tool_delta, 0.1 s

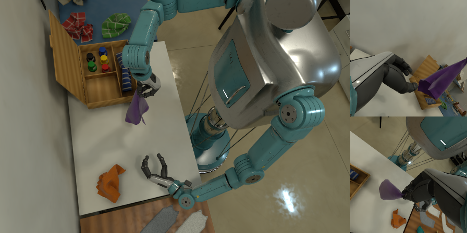R -24 848 426, -41 90 -10, 91 42 3, 0, tips 12 41 124, 22 47 125, 3 49 126. L 36 1055 222, -24 4 97, 97 0 24, 34, tips 15 -22 124, 21 -71 125, 4 -71 125. Base. Camera 1275, 11 92 36, 99 -12 0

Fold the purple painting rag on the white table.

R500500500t505522491i498488495m502493497 L498501508502501498498t500500500i500502500m500502500 B500500500
